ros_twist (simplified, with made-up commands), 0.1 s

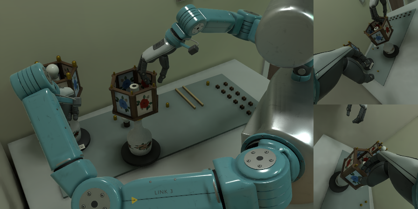R 506 -86 334, 7 2 -100, 83 55 7, 24, tips 15 28 125, 24 66 126, 7 67 126. L 579 220 355, 0 0 -100, -50 87 0, 34, tips 15 -22 124, 24 -71 125, 7 -71 125. Base. Camera 2 682 927, 43 -67 -60, -86 -51 -5

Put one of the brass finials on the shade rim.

right_twist: {linear: {x: 0.000, y: 0.000, z: 0.050}, angular: {x: 0.00, y: 0.00, z: 0.00}}
right_gripper: {position: 0.028}
right_thumb: {thumb_x: -0.001, thumb_y: -0.022, thumb_z: 0.000}
right_index: {index_x: 0.000, index_y: 0.029, index_z: 0.000}
right_middle: {middle_x: 0.000, middle_y: 0.019, middle_z: 0.000}
left_twist: {linear: {x: 0.000, y: 0.000, z: 0.000}, angular: {x: 0.00, y: 0.00, z: 0.00}}
left_gripper: {position: 0.034}
left_thumb: {thumb_x: 0.000, thumb_y: 0.000, thumb_z: 0.000}
left_index: {index_x: 0.000, index_y: 0.000, index_z: 0.000}
left_middle: {middle_x: 0.000, middle_y: 0.000, middle_z: 0.000}
cmd_vel: {linear: {x: 0.000, y: 0.000}, angular: {z: 0.00}}
